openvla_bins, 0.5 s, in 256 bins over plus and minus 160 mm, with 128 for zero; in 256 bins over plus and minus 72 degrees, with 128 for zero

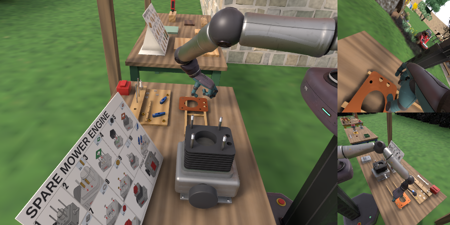R 167 -71 1069, -4 83 56, 100 8 -3, 35, tips 15 12 112, 15 82 113, 6 44 74, -10 40 66, -22 39 60. Base. Camera 628, 3 -81 -59

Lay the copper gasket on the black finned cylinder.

128 137 140 127 129 128 95 128 128 128 128 128 128 128 128 128 128 128 128 128 128 128 128 128 128
